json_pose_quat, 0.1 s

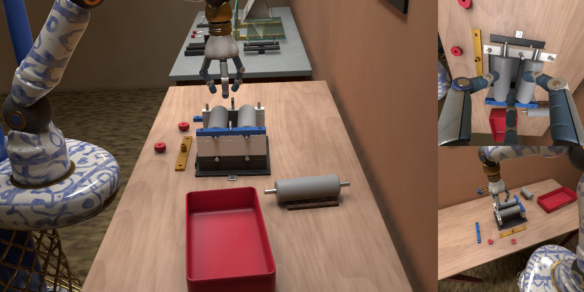R 433 324 180, 2 -2 -100, 100 -5 2, 47, tips 0 -32 147, 27 16 146, -27 16 146. Base. Camera 934 -811 627, -38 81 -44, 92 39 -6
{"arm": {"position": [0.433, 0.324, 0.180], "rotation": [0.014, 0.724, 0.690, 0.000], "gripper": 0.047, "thumb": [0.000, -0.032, 0.147], "index": [0.027, 0.016, 0.146], "middle": [-0.027, 0.016, 0.146]}, "base": [0.000, 0.000, 0.000]}

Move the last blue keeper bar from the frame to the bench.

{"arm": {"position": [0.455, 0.283, 0.181], "rotation": [0.010, 0.853, 0.521, 0.001], "middle": [-0.028, 0.016, 0.147]}}
